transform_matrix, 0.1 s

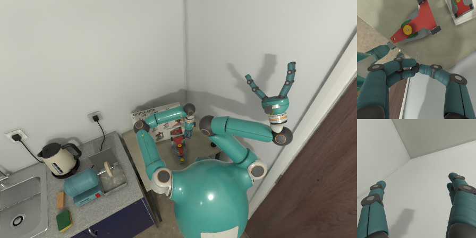R 129 -207 1682, 63 14 77, -56 -61 57, 126, tips 0 -75 146, 12 74 147, -12 74 147. L 385 31 1079, -3 1 -100, 86 -50 -3, 4, tips 0 12 128, 12 -9 130, -12 -9 130. Base. Camera -383 168 2045, 69 -6 -72, -14 -99 -5
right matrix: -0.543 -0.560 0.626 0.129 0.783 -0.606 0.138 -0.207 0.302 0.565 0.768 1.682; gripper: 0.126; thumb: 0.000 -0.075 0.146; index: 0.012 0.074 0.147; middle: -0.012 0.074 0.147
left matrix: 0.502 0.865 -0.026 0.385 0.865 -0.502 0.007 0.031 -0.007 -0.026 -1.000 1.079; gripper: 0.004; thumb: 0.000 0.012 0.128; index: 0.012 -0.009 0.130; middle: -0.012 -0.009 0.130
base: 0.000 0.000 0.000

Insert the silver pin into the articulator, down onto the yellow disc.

right matrix: -0.543 -0.560 0.626 0.129 0.783 -0.606 0.137 -0.207 0.303 0.565 0.767 1.682
left matrix: 0.578 0.815 -0.030 0.374 0.816 -0.578 0.017 0.079 -0.003 -0.034 -0.999 1.093; gripper: 0.000; thumb: 0.000 0.005 0.124; index: 0.012 -0.002 0.126; middle: -0.012 -0.002 0.126
